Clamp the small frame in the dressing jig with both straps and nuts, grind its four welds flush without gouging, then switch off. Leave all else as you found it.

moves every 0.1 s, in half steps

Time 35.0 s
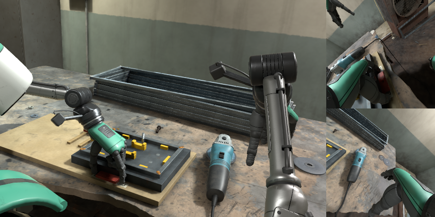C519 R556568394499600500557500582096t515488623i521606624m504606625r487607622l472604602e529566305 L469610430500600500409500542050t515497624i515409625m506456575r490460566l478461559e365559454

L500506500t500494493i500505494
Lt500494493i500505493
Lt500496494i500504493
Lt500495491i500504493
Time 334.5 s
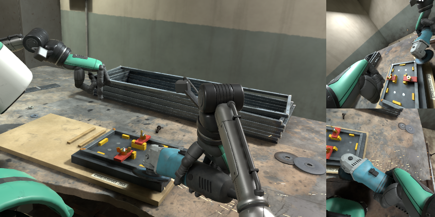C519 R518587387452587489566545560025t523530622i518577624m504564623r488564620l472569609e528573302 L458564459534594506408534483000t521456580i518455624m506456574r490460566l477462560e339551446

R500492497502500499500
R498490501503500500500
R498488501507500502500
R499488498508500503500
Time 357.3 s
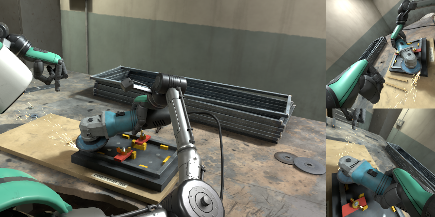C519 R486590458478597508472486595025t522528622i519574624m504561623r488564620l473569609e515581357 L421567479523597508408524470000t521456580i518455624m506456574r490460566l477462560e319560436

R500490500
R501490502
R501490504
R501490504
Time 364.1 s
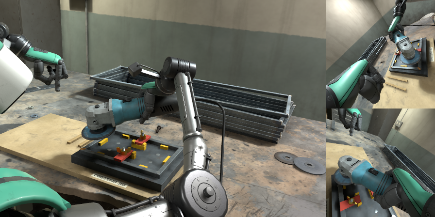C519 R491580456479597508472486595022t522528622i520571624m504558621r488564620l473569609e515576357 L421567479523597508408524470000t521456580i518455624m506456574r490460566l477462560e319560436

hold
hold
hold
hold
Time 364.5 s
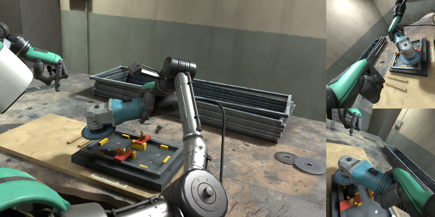C519 R491580456479597508472486595022t522528622i520571624m504558621r488564620l473569609e515576357 L421567479523597508408524470000t521456580i518455624m506456574r490460566l477462560e319560436

hold
hold
hold
hold
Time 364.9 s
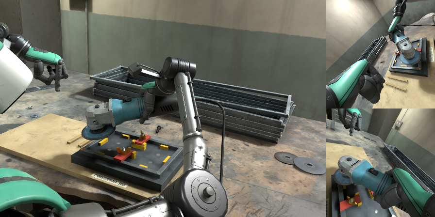C519 R491580456479597508472486595022t522528622i520571624m504558621r488564620l473569609e515576357 L421567479523597508408524470000t521456580i518455624m506456574r490460566l477462560e319560436

hold
hold
Rt501536484m500499500l501499500
hold
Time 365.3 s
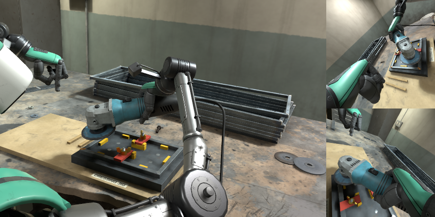C519 R491580456479597508472486595022t522528622i520571624m504558622r488564620l473569609e515576357 L421567479523597508408524470000t521456580i518455624m506456574r490460566l477462560e319560436

hold
hold
hold
hold
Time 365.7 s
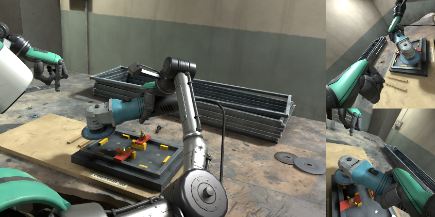C519 R491580456479597508472486595022t522528622i520571624m504558622r488564620l473569609e515576357 L421567479523597508408524470000t521456580i518455624m506456574r490460566l477462560e319560436

hold
hold
hold
hold
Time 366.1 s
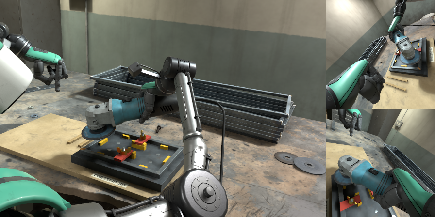C519 R491580456479597508472486595022t522528622i520571624m504558622r488564620l473569609e515576357 L421567479523597508408524470000t521456580i518455624m506456574r490460566l477462560e319560436

hold
hold
hold
hold
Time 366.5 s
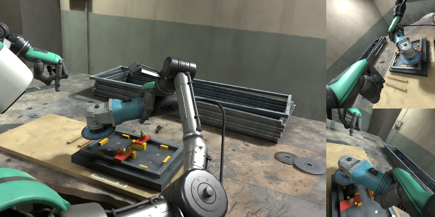C519 R491580456479597508472486595022t522528622i520571624m504558622r488564620l473569609e515576357 L421567479523597508408524470000t521456580i518455624m506456574r490460566l477462560e319560436

hold
hold
hold
hold
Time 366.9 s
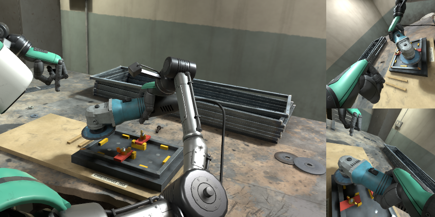C519 R491580456479597508472486595022t522528622i520571624m504558622r488564620l473569609e515576357 L421567479523597508408524470000t521456580i518455624m506456574r490460566l477462560e319560436

hold
hold
hold
hold
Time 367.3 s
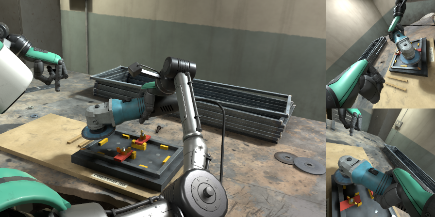C519 R491580456479597508472486595022t522528622i520571624m504558622r488564620l473569609e515576357 L421567479523597508408524470000t521456580i518455624m506456574r490460566l477462560e319560436

hold
hold
hold
hold
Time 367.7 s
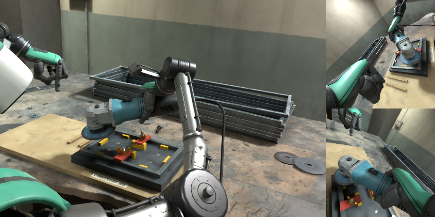C519 R491580456479597508472486595022t522528622i520571624m504558622r488564620l473569609e515576357 L421567479523597508408524470000t521456580i518455624m506456574r490460566l477462560e319560436

hold
hold
hold
hold
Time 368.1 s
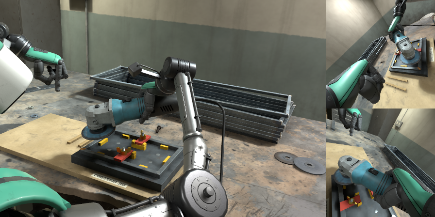C519 R491580456479597508472486595022t522528622i520571624m504558622r488564620l473569609e515576357 L421567479523597508408524470000t521456580i518455624m506456574r490460566l477462560e319560436

hold
hold
Rt502536484i500478494m500498499
hold
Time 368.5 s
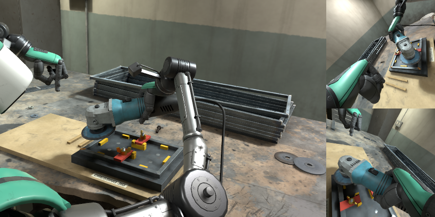C519 R491580456479597508472486595022t522528622i519571624m504558622r488564620l473569609e515576357 L421567479523597508408524470000t521456580i518455624m506456574r490460566l477462560e319560436

hold
R499486496498500507500
hold
hold
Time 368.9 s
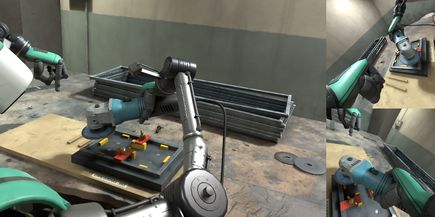C519 R491580456478597507472487595022t522528622i518572624m504558622r488564620l473569609e515575357 L421567479523597508408524470000t521456580i518455624m506456574r490460566l477462560e319560436

hold
hold
hold
hold
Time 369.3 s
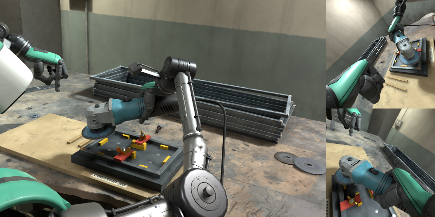C519 R491580456478597507472487595022t522528622i518572624m504558622r488564620l473569609e515575357 L421567479523597508408524470000t521456580i518455624m506456574r490460566l477462560e319560436

hold
hold
hold
hold
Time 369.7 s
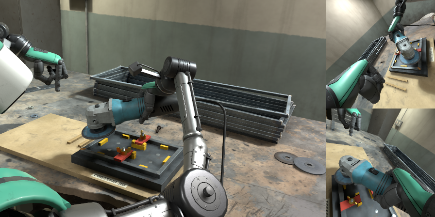C519 R491580456478597507472487595022t522528622i518572624m504558622r488564620l473569609e515575357 L421567479523597508408524470000t521456580i518455624m506456574r490460566l477462560e319560436

hold
hold
hold
hold
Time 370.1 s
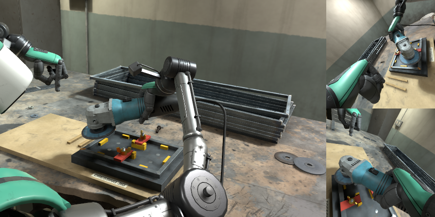C519 R491580456478597507472487595022t522528622i518572624m504558622r488564620l473569609e515575357 L421567479523597508408524470000t521456580i518455624m506456574r490460566l477462560e319560436

hold
hold
hold
R487500506511498509500
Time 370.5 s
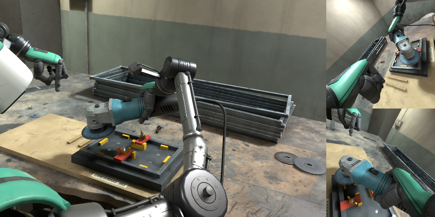C519 R491580456478597507472487595022t522528622i518572624m504558622r488564620l473569609e515575357 L421567479523597508408524470000t521456580i518455624m506456574r490460566l477462560e319560436

R476516515519498513500
R470528517522498513500t500535485i502478494l500499500e503544482
R473524515520500512500
R481516508515500511500
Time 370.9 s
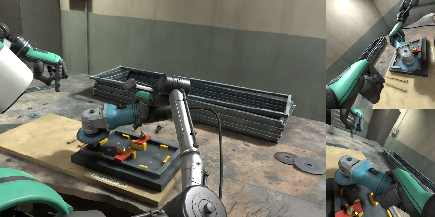C519 R486586460475595520473473592022t522528622i519571624m504558622r488564620l473569609e516583354 L421567479522597508408524470000t521456580i518455624m506456574r490460566l477462560e319560436

R490508503
R497500500
R497496497
R499492496
